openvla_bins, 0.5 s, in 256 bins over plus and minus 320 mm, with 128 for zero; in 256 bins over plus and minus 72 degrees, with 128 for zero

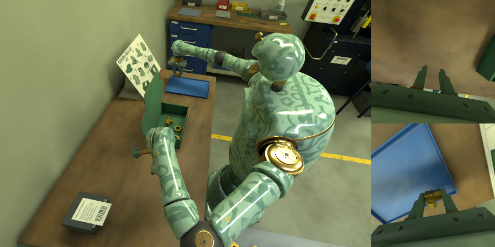R -57 -352 1329, -6 66 75, -91 -35 24, 39. L -89 190 717, -6 67 74, 20 -72 67, 30. Base. Camera 1609, 7 -67 -74

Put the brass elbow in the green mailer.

130 144 77 124 178 186 68 128 128 128 128 128 128 69 128 128 128
